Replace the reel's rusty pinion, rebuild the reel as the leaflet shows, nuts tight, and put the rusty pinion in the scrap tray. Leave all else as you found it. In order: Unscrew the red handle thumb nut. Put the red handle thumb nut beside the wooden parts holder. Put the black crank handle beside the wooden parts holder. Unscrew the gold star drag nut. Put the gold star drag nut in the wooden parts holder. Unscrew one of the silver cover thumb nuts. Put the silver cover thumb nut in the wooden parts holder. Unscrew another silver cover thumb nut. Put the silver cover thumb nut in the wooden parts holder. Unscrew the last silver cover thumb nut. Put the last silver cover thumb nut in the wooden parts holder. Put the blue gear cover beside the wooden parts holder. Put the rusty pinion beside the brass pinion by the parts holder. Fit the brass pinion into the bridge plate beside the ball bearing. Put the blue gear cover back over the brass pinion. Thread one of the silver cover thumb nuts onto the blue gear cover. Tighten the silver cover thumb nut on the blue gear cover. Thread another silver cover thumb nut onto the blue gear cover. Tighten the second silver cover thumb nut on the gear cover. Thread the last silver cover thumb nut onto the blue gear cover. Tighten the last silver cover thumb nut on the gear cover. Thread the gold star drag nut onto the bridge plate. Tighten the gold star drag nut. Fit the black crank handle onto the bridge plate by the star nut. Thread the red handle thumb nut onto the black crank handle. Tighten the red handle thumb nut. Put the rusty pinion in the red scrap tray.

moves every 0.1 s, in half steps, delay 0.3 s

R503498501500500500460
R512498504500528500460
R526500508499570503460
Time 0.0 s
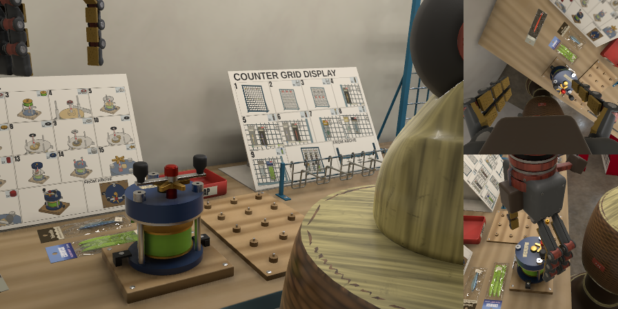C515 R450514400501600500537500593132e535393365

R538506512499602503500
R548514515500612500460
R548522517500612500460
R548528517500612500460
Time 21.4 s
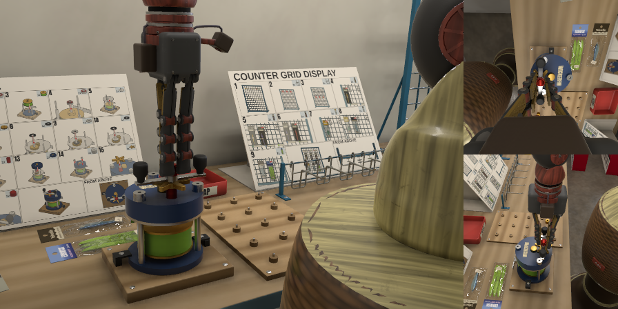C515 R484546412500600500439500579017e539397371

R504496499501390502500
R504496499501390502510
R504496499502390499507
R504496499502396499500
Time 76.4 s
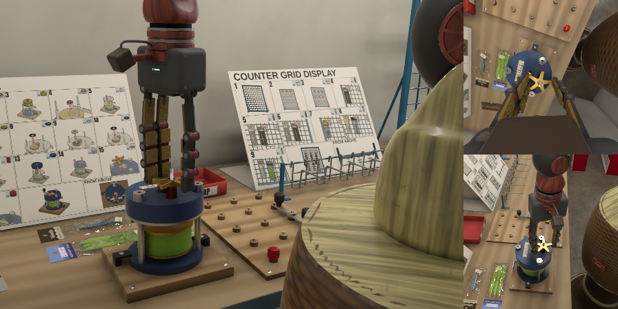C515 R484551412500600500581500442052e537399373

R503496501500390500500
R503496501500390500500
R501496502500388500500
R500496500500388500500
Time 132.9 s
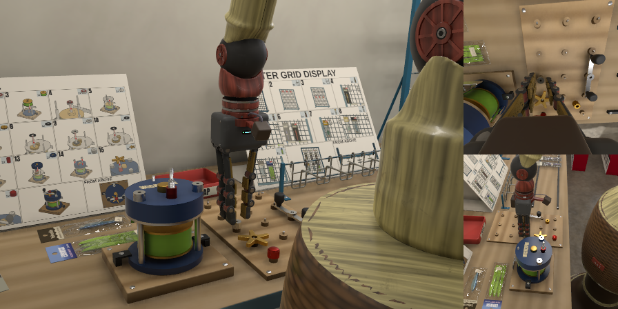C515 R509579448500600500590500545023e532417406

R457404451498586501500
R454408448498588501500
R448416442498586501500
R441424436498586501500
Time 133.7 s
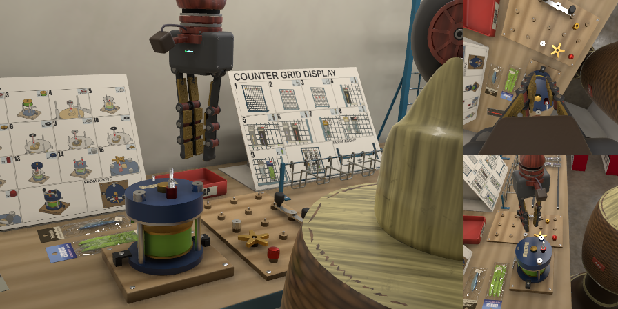C515 R492544429501600501576500435023e540399378

R443510433498586501500
R459524451497586503500
R479540471497582503500
R492546488499574503500
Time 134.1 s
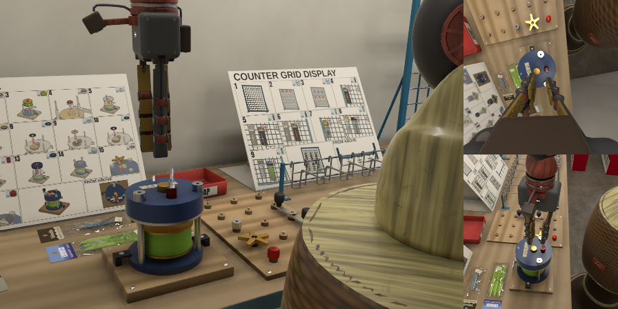C515 R477540413501600501526501404023e539397371

R499538496499548503500
R500522500499520503500
R502506499
hold
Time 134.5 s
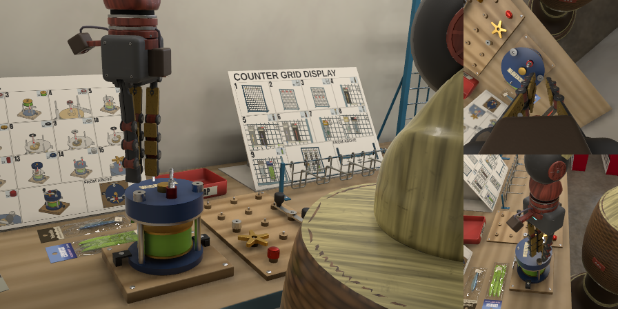C515 R473548408501600500473501404023e532399372

hold
hold
hold
hold
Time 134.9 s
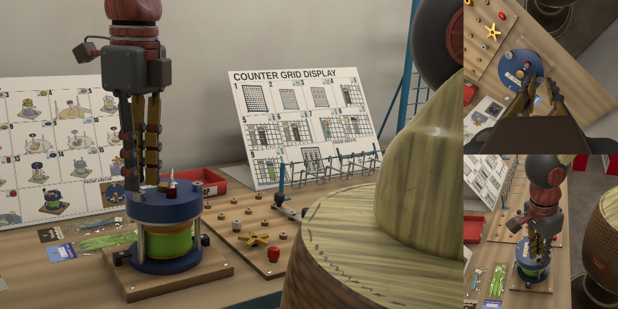C515 R473550408500600500469500405023e531401373

R503498501
R503498503
hold
hold
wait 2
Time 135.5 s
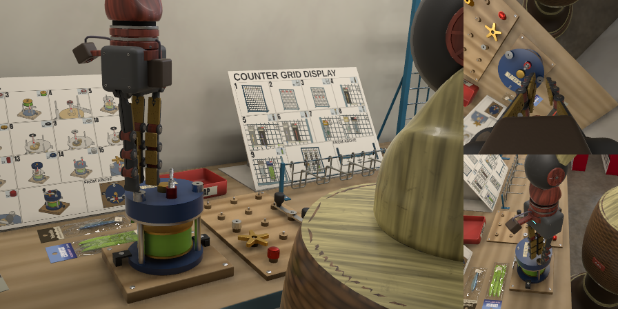C515 R473550408500600500469500405023e531401373

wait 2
R503508501
R503520501
R503522501
R503516501
R504506499
R504502499
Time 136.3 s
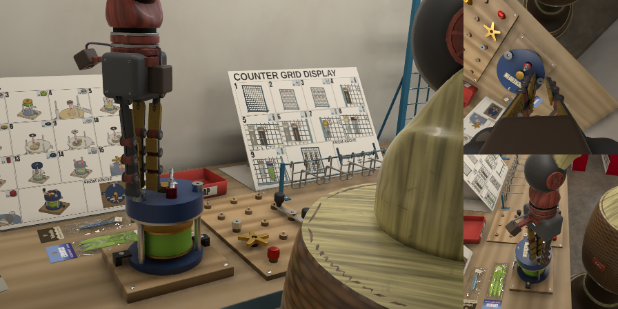C515 R473553408500600500469500405023e529402374

hold
R502496499500500500486
hold
R501498502
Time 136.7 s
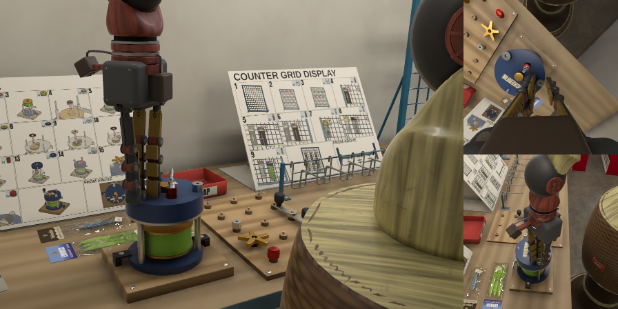C515 R473555408500600500469500405023e528403375

R503498501
hold
hold
hold
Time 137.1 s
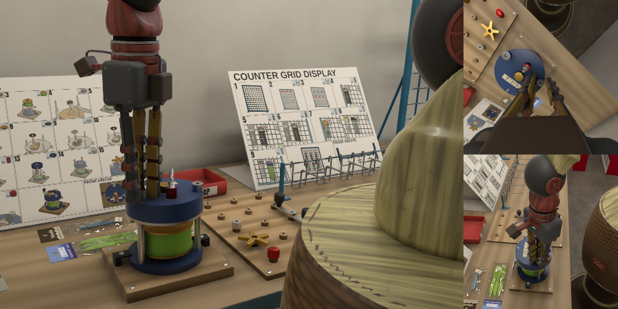C515 R473555408500600500469500405021e528403375

hold
hold
hold
hold
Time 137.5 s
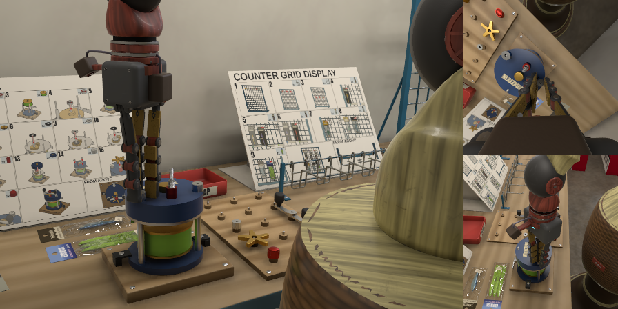C515 R473555408500600500469500405015e528403375

hold
R503496501500454500500
R503496501500408500500
R503496501502384499500
R503496501502382499500
R503496501500380500500
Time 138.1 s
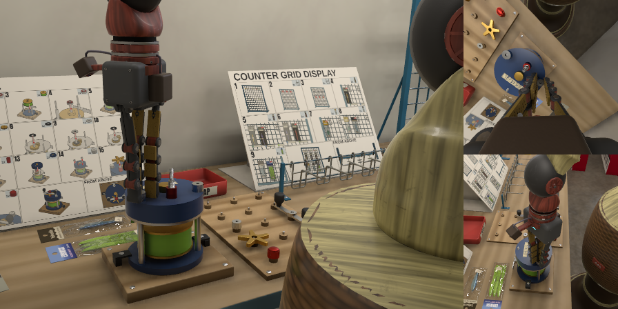C515 R473555408500600500479500402015e528403375

R503496501500382500500
R503496501500382500500
R503496501500382500500
R503496501501382502500
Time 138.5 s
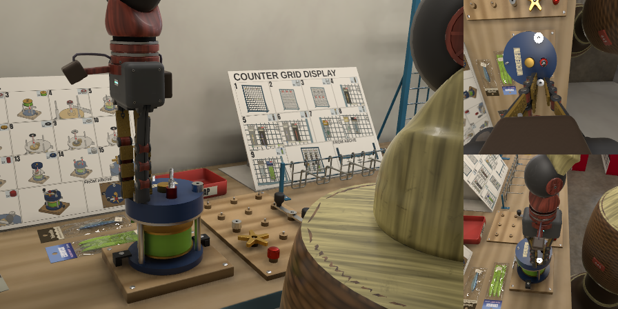C515 R473555408500600500558500418015e527403375

R503496501501382502500
R503496501500380500500
R503496501502380499500
R502496499502382499500
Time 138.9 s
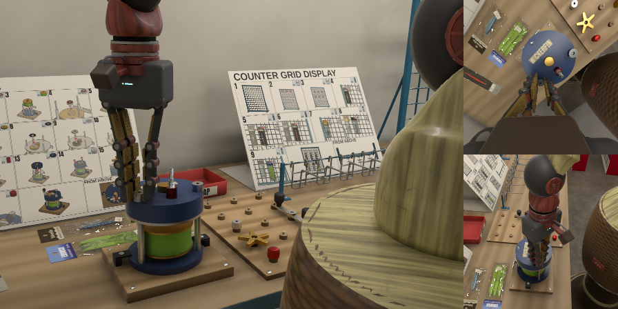C515 R473555408500600500597500477015e528403375

R502496499500382500500
R502496499500382500500
R502496499500382500500
R502496499500382500500
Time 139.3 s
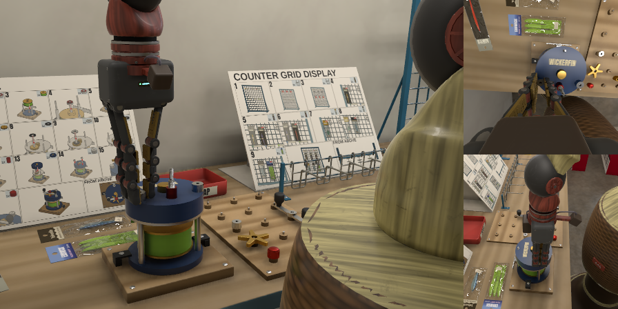C515 R473555408500600500576500565015e528403375

R502496499500382500500
R502496499502382499500
R502496499502382499500
R502496499500382500500
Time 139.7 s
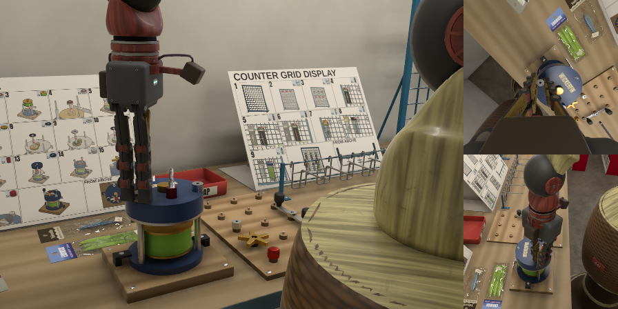C515 R473555408500600500513500599015e528403375

R502496499500380500500
R502496499500380500500
R502496499501382502500
R504496499501382502500
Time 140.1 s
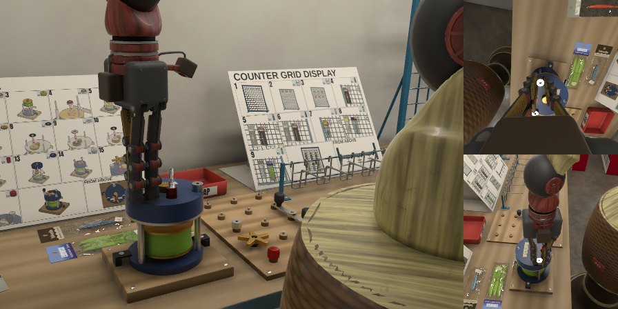C515 R473555408500600500428500569015e527403375

R504496499500382500510
R504496499502382499507
R504496499500390500500
R502496499500428500500
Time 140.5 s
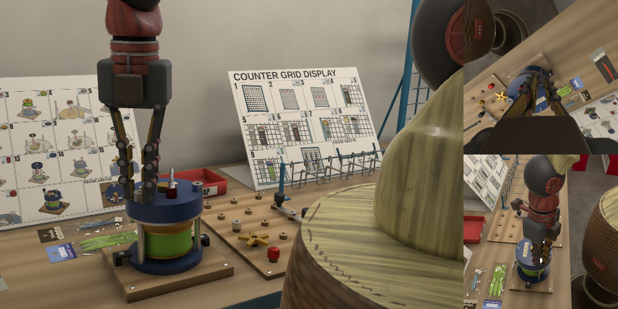C515 R473555408500600500400500503015e528403375

R503498501500470500500
hold
hold
R502496499
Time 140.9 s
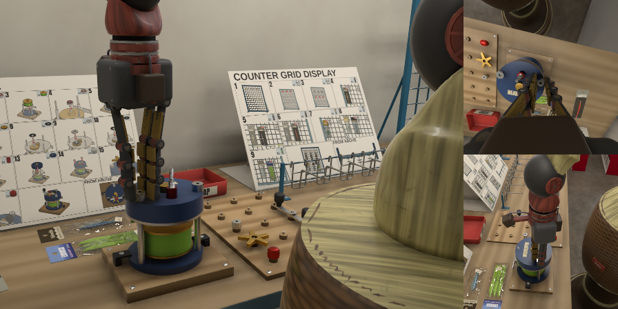C515 R473555408501600500429500429021e528403375

hold
hold
hold
R503498501501546502500
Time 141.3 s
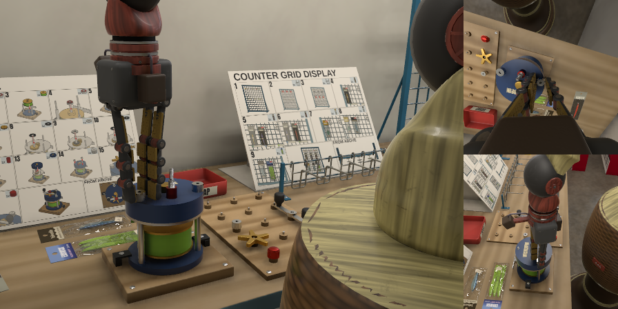C515 R473555408501600500431500427022e527403375

R503498501500592500500
R502496499500616500500
R500496500500618500500
R503498501500620500500
R503498501498620501500
